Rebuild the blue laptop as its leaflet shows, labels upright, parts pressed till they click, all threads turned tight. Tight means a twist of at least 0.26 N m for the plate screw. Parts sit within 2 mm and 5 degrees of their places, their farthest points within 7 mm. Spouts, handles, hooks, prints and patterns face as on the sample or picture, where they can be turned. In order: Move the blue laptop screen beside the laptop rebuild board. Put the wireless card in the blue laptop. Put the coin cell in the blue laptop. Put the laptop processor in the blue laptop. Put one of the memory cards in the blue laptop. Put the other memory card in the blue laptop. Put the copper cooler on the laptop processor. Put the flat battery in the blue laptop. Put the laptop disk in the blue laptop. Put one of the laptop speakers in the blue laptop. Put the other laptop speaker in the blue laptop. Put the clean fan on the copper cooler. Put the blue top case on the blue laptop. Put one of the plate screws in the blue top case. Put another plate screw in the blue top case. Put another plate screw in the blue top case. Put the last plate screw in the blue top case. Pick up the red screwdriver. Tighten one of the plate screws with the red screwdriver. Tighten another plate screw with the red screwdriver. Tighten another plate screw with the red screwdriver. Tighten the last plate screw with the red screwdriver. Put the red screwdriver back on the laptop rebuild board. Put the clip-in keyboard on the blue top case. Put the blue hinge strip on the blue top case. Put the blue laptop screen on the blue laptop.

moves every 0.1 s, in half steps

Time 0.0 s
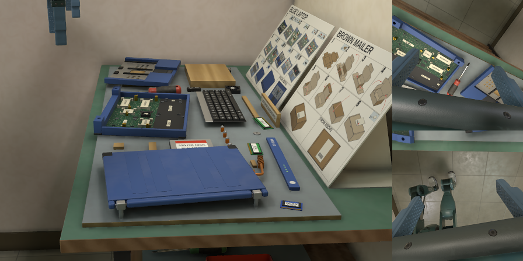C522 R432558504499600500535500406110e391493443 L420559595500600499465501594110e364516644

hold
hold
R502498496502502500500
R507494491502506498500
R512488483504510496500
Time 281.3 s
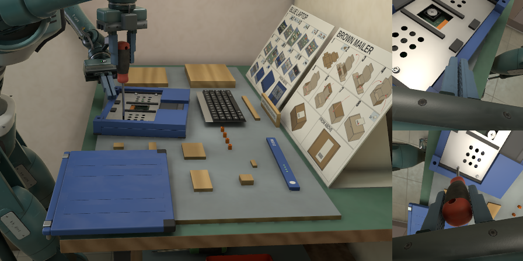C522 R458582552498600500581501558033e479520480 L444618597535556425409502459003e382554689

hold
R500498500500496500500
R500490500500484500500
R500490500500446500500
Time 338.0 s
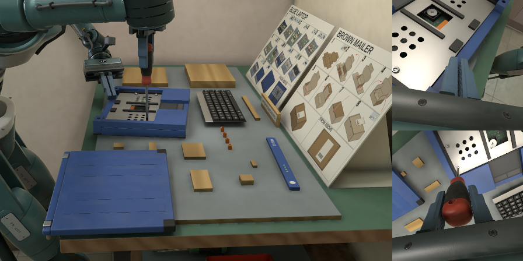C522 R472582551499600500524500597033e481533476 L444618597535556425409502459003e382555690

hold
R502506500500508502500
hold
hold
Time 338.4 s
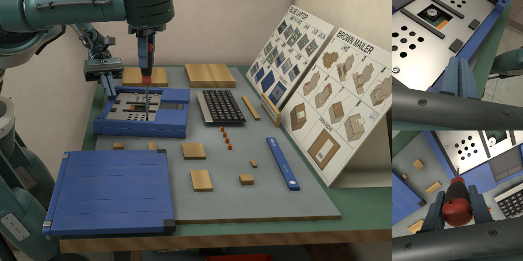C522 R472582551499600500527500596033e481533476 L444618597535556425409502459003e381555690

R500506500500510500500
R500506500500516500500
hold
hold
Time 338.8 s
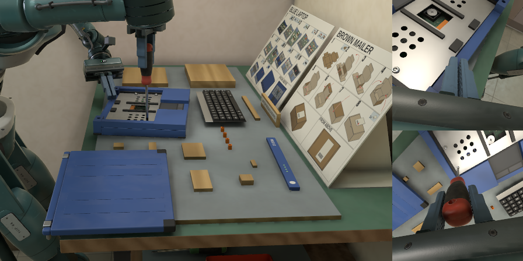C522 R472582551499600500532500595033e481533476 L444618597535556425409502459003e381555690

hold
R500506500500508502500
R500506500500512502500
hold
hold
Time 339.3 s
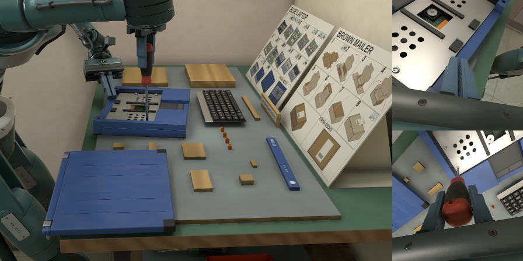C522 R472582551499600500534500594033e481533476 L444618597535556425409502459003e381555690

R500506500500496502500
R500502500500488502500
R500494500500488502500
R500488500
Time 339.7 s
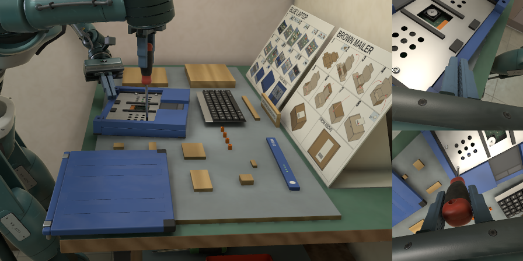C522 R472582551499600500528500596033e481533476 L445618597535556425409502459003e381555690

R500488500
hold
hold
hold
R500478498504484498500
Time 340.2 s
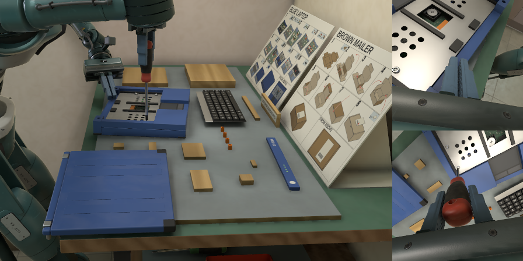C522 R472581551498600500528500596033e480532476 L444618597535556425409502459003e381555690

R502458498510466497500 L499508506502500502540
R504460517519444494500 L499488508504500502540
R508478539525426491500 L499460508504500502540
R509494547528418487500 L503424510502502500500
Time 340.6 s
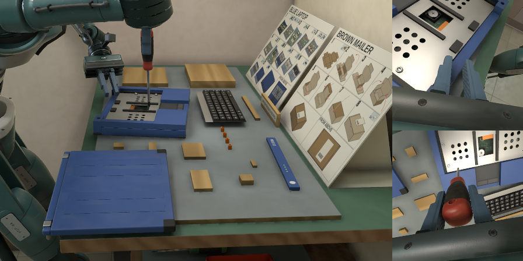C522 R473574555500599513489487599033e480533474 L444614598535558426409501459022e379553690

R507504545528416483500 L499404510502506500500
R505510541529416477500e497526490 L501396510504512500500
R507512541527416471500 L507398507508520503500
R509514543526418467500 L532410502508526503500
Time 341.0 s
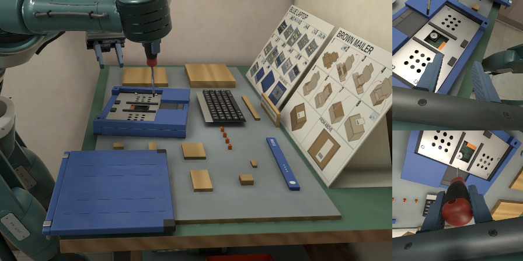C522 R474575564501594534432476569033e480539472 L445593600528560425406502466044e375547690

R509516547526420465500 L559428497506528501500
R510518553527424461500 L582450489506528501500
R510516555525430460500 L592470484504528500500e629492476
R507512549520448468500 L597480481502526502500e624492468
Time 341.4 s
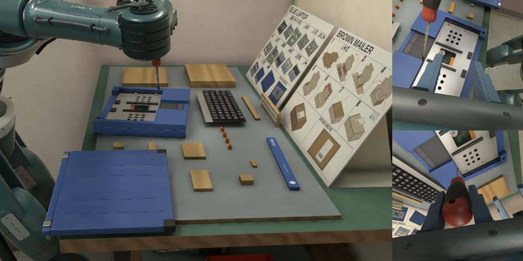C522 R476579575501585552402491518033e480547473 L461581598511564424401501487044e397546688

R506508539513466477500 L594482484502524502500e611500460
R502504522507484489500 L576486486502516500500
L553492492500510498500
R498502500500500500500 L527498497
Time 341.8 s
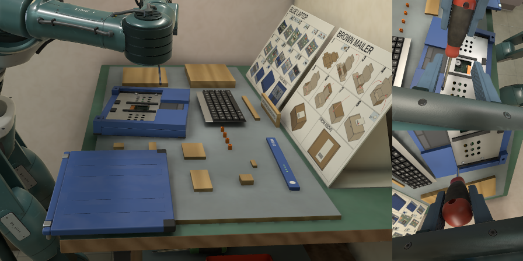C522 R477580581501582558400500502033e481549475 L477578596500564424400501501044e416546681

L508500499500500500500
L502500500
L500500500
hold
hold
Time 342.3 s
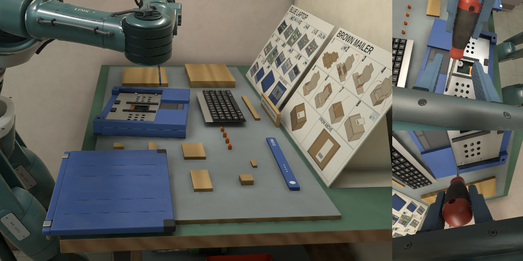C522 R477580581501582557400500502033e481549475 L478578595500564424400501501044e417546680

R500498498
hold
hold
hold
Re498492498 L501510490500500500496e504496496
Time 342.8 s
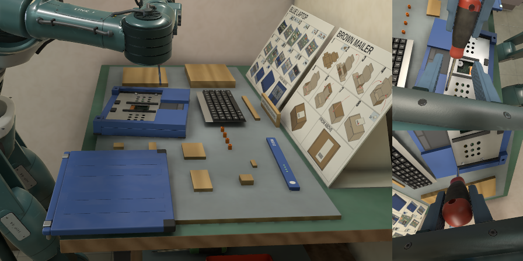C522 R477580580501582557400500502033e481549475 L478578595500564424400501501044e417546680

L500518480e511496493
L499526470
L500530466
L500528468
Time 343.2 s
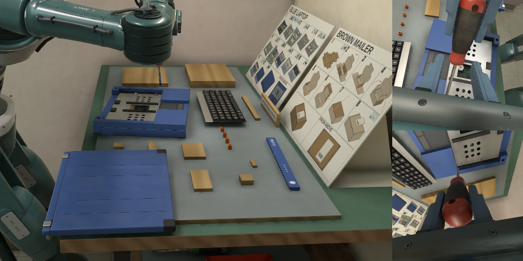C522 R477580580501582557400500502033e480548475 L478583590500564424400501501040e420546679

L497526470
L499520476
L500516482
hold
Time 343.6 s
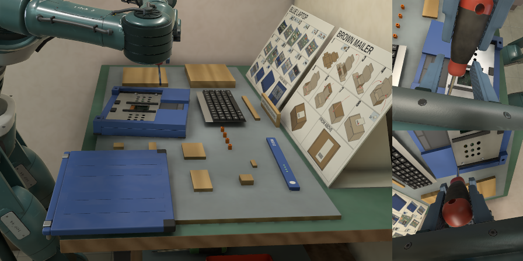C522 R477580580501582557400500502033e480548475 L478588584500564424400501501040e423549676

L500502498
hold
L500500500500500498473
hold
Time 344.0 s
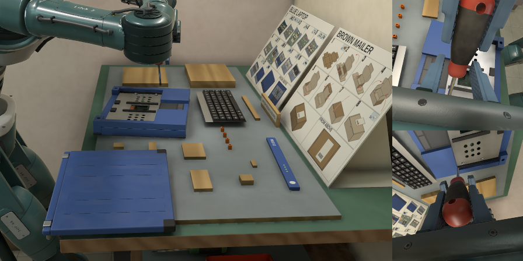C522 R477580580501582557400500502033e480548475 L478588584500565424400501501034e423549676

hold
hold
hold
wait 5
R500500500500500500515
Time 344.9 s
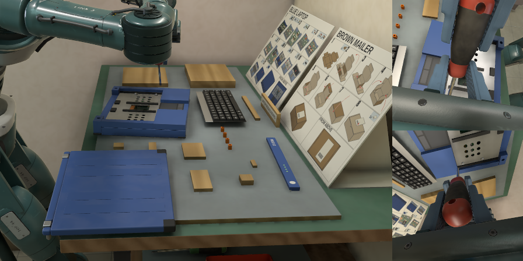C522 R477580580501582557400500502033e480548475 L478588584500565424400501501027e423549676

hold
hold
hold
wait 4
R499490494
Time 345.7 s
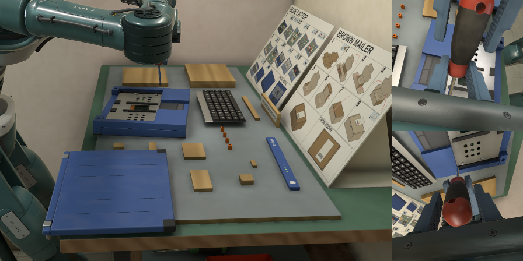C522 R477580580501582557400500502048e480548475 L478588584500565424400501501027e423549676

R498474482
R498452464
R498436449
R499442434 L499500510503496506500
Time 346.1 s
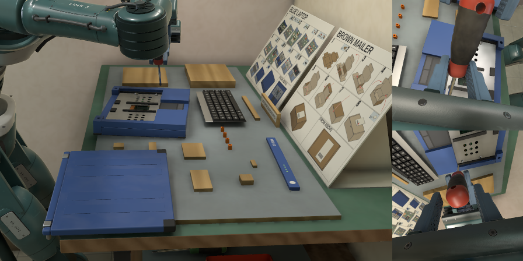C522 R477571573502582558400500502048e478544469 L478588584500565424400501501027e423549676

R501466418 L495500528510488515500
R504500406494500501500e448490424 L493502544519476524500
R507530404484500500500 L490504555526466533500
R508548406474500501500 L491506561530458538500
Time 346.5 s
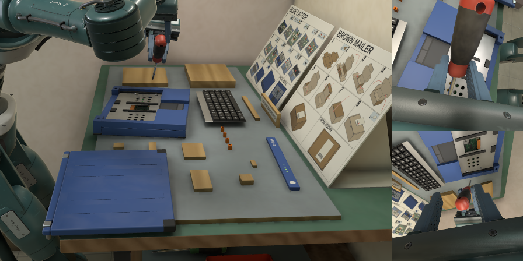C522 R477568557502584555400500502048e468542453 L477588591500572430401488488027e420542679

R508556406470498503500 L491510561530452538500
R508556406466498502500 L492512555532450534500
R509554404464500502500 L492514553533448532500
R509554402464502502500 L492516551531448530500
